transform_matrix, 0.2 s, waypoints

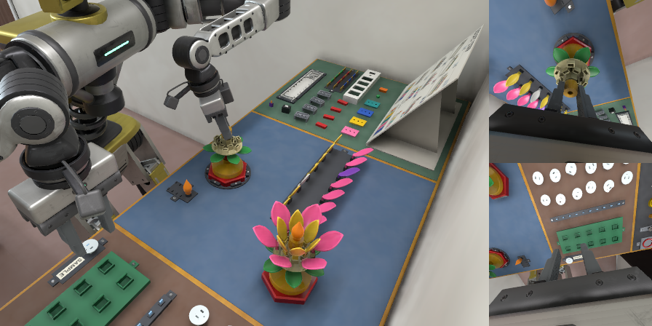R 300 -330 237, 0 0 -100, -21 -98 0, 38. L 308 88 141, 26 17 -95, -54 84 0, 24. Base. Camera 607 -522 633, -28 69 -66, 92 39 1
right matrix: 0.977 -0.211 -0.001 0.300 -0.211 -0.977 0.000 -0.330 -0.001 0.000 -1.000 0.237; gripper: 0.038
left matrix: -0.800 -0.542 0.256 0.308 -0.515 0.840 0.170 0.088 -0.307 0.004 -0.952 0.141; gripper: 0.024
base: 0.000 0.000 0.000

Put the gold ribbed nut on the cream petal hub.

right matrix: 0.975 -0.221 -0.001 0.300 -0.221 -0.975 -0.002 -0.330 0.000 0.002 -1.000 0.237
left matrix: -0.781 -0.582 0.228 0.308 -0.559 0.813 0.164 0.088 -0.280 0.001 -0.960 0.138; gripper: 0.034
